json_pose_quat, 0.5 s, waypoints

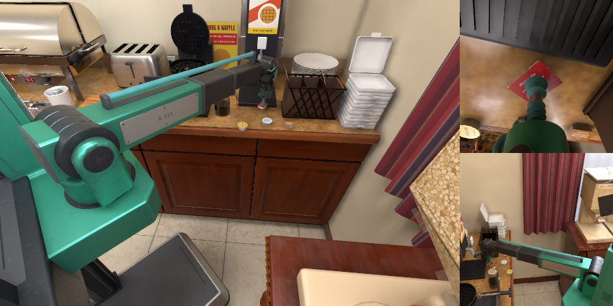R 808 155 900, 0 0 -100, 95 -30 0, 0. Camera 65 -479 1474, 47 56 -68, 77 -64 0
{"arm": {"position": [0.808, 0.155, 0.900], "rotation": [0.002, -0.807, -0.591, 0.002], "gripper": 0.000}}

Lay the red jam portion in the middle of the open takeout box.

{"arm": {"position": [0.790, 0.050, 1.049], "rotation": [-0.107, -0.854, -0.452, -0.235]}}
